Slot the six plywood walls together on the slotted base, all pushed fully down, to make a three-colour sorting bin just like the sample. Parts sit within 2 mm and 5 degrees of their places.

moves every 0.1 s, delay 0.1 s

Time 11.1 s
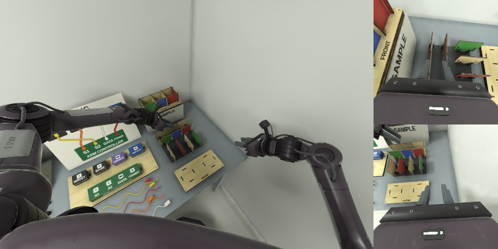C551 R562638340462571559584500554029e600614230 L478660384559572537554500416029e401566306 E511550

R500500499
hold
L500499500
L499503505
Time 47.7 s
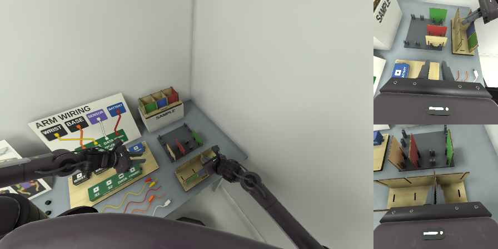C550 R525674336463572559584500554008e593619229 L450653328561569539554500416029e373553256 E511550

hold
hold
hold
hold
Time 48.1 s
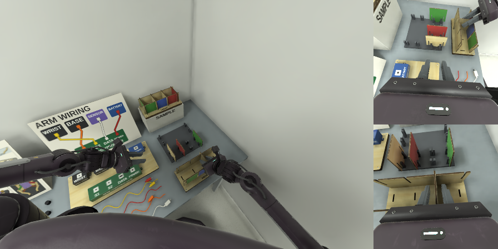C550 R525674335463572559584500554029e592619229 L450652328561569539554500416029e373553256 E511550

R501491499
R501482499
R501474500e502499501
R501470502e500500504
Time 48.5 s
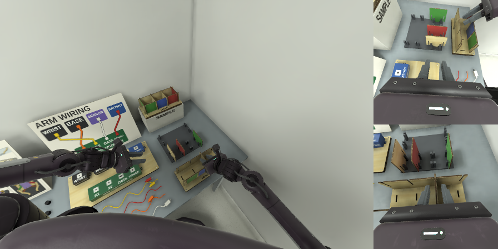C550 R525669335463572559584500554029e593619228 L450653328561569539554500416029e373553256 E511550

R499475510
R498484520501500501500
R497493528
R496498532502499501500
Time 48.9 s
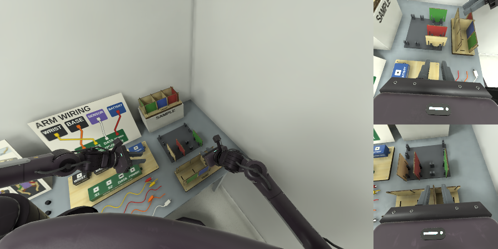C550 R524660342462571559584500554029e592619233 L450652328561569539554500416029e373553256 E511550

R495501537502499501500e484502530
R495501540502500501500e481500532
R496500536502500501500e484498530
R497500529
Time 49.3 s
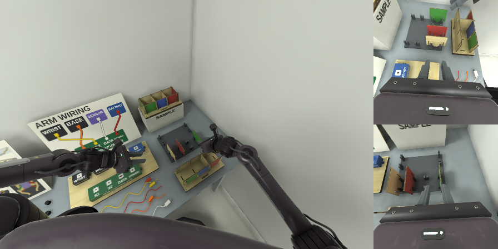C551 R522661359461569561584500554029e586620246 L450653327561569539554500416029e373553256 E511550

R498500520501500501500
R499499512
R501500504
hold
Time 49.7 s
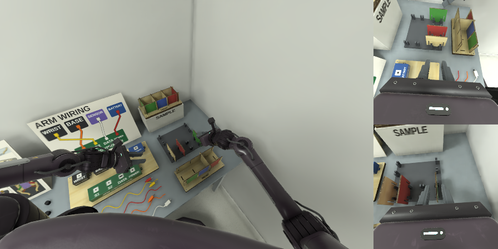C551 R521661367460568561584500554029e582618254 L450652327561569539554500416029e373553255 E511550

hold
R498506503
R495515508
R493520511
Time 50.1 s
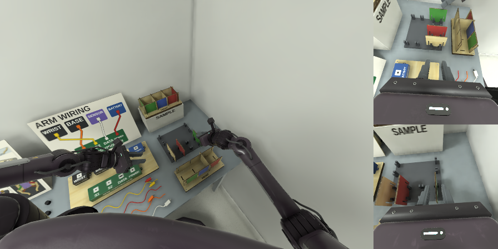C550 R520663368460568561584500554029e581618255 L450652327561569539554500416029e373553256 E511550

R493522511
R494517508
R497511504
R500504502
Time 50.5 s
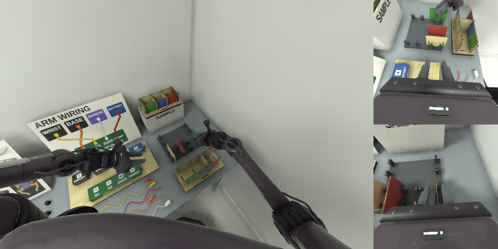C551 R517672373460568561584500554029e577617259 L450652327561569539554500416029e373553255 E511550

hold
hold
R500499498500500500471
hold
hold
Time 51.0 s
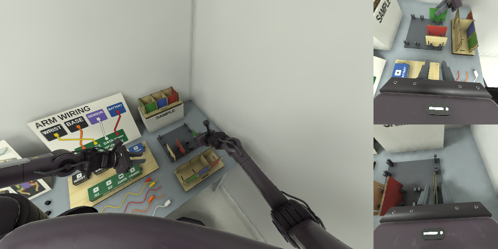C551 R517673373460568561584500554029e576617260 L450652327561569539554500416029e373553256 E511550

hold
hold
hold
hold
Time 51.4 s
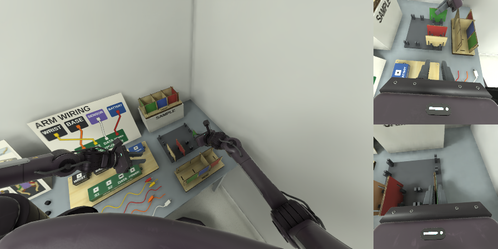C551 R517673373460568561584500554004e576617260 L450652327561569539554500416029e373553256 E511550

hold
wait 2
R501490499
R501480499
R501469499
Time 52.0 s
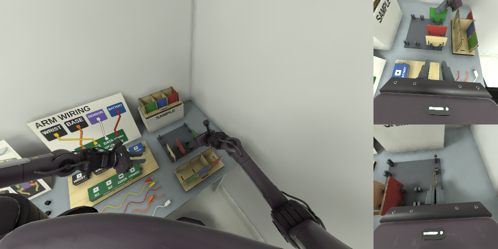C551 R517671373460568561584500554003e577617260 L450652327561569539554500416029e373553255 E511550

R500462497
R497461490
R494467482
R490478472
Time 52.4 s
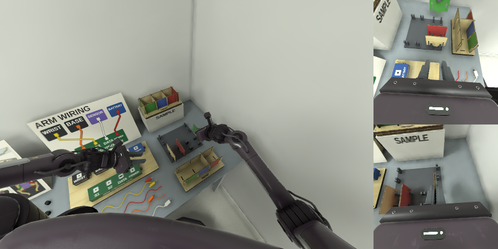C551 R516656371460568561584500554003e580616260 L450652327561569539554500416029e373553255 E511550

R487488463e503509477
R484496456e504510471
R483498454e506508471
R482500453e508505472
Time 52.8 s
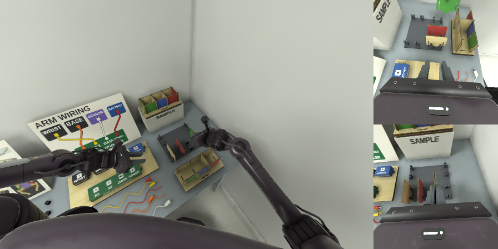C551 R510650357460568561584500554003e582620250 L450652327561569539554500416029e373553256 E511550

R482500452e509503474
R482499452e510501476
R483499453e511499480
R485500459e510498485
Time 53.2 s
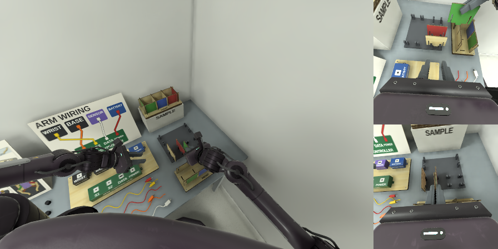C550 R502650336460568561584500554003e587621238 L450653327561569539554500416029e373553256 E511550

R487501465e508498490
R489504470
R491507476e509495502
R495510485e508495507
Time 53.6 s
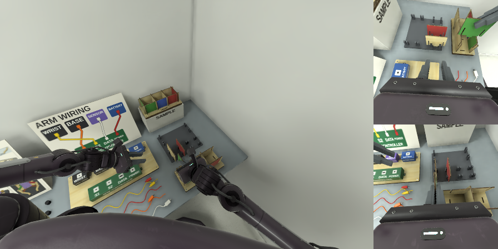C550 R496651320460568561584500554003e591620233 L450652328561569539554500416029e373553256 E511550

R499510493e505497507
R501506498e502499504
hold
hold
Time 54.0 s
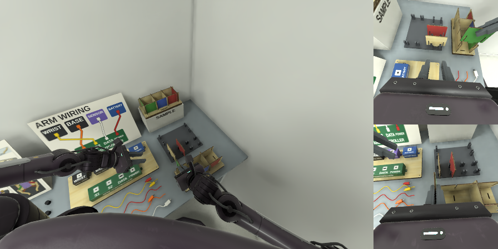C550 R495655316460568561584500554003e594618235 L450652328561569539554500416029e373553256 E511550

hold
R500506499
R500514499
R500518499501501500500
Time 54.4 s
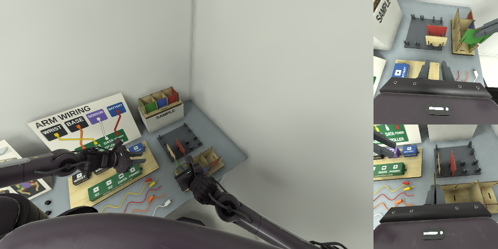C550 R494657317460568561584500554003e594618235 L450652328561569539554500416029e373553256 E511550

R500519499
R500515499500500500500
R500509498
R502505498
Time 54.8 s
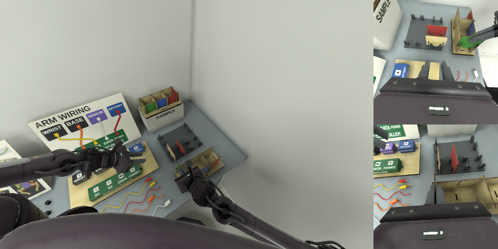C550 R494664317461568562584500554003e593619236 L450652328561569539554500416029e373553256 E511550

R503503498
R502507499
R500513499
R500515499
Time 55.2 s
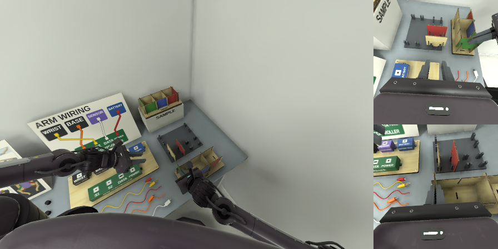C550 R495667316461568562584500554003e593619235 L450652328561569539554500416029e373553256 E511550

R500514499
R500511499
R500507499
R500503499
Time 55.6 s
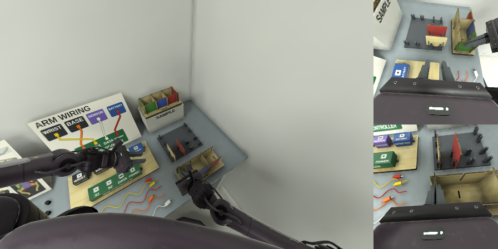C550 R494673317461568562584500554003e592619236 L450652328561569539554500416029e373553256 E511550

hold
hold
R501502499500500500526
hold
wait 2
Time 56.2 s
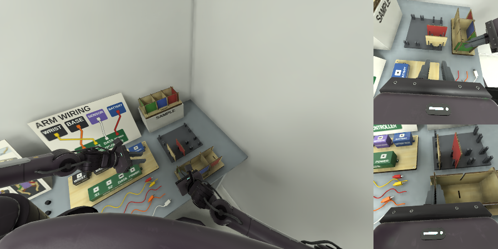C550 R494673317461568562584500554003e591619236 L450652328561569539554500416029e373553256 E511550

hold
hold
hold
hold
hold
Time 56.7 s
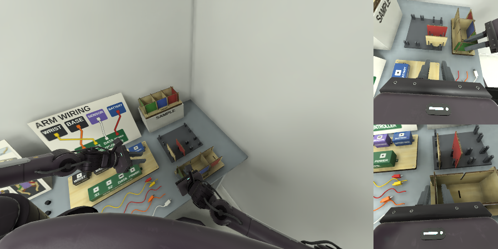C550 R494674317461568562584500554029e591619236 L450652328561569539554500416029e373553256 E511550

hold
R500490499
R500479499
R500471501e502499500
R498469505
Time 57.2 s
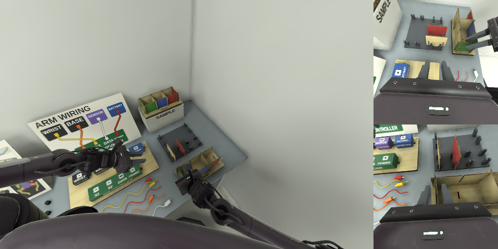C550 R494669316461568562584500554029e592619236 L450652328561569539554500416029e373553256 E511550

R494477514
R490488524499500500500
R486497533
R484501538
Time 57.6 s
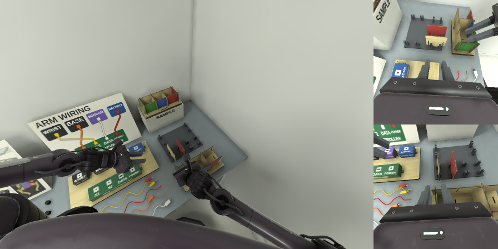C550 R491660323461568561584500554029e589620240 L450652328561569539554500416029e373553256 E511550

R485502536499500500500e470504522
R487501531e472503519
R491500522
R495500513500500499500
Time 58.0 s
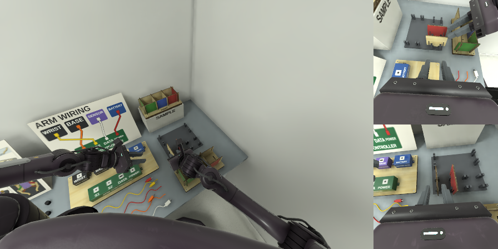C551 R485661339461570560584501554029e577622249 L450653327561569539554500416029e373553256 E511550

R498500506
R500499501
hold
hold
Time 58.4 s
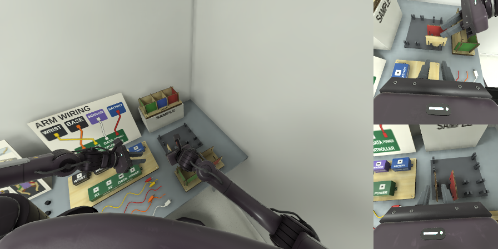C551 R483661343462570560584500554029e574622252 L450652327561569539554500416029e373553256 E511550

R498507503
R495516507
R493521511
R493521511
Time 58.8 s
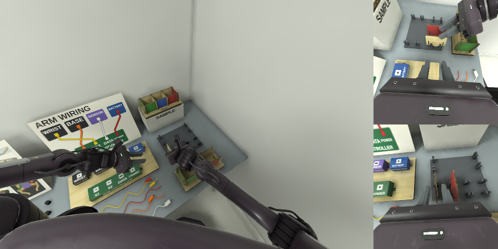C550 R482665345462570560584500554029e572621253 L450652327561569539554500416029e373553256 E511550

R495517508
R497511505
R499505502
hold
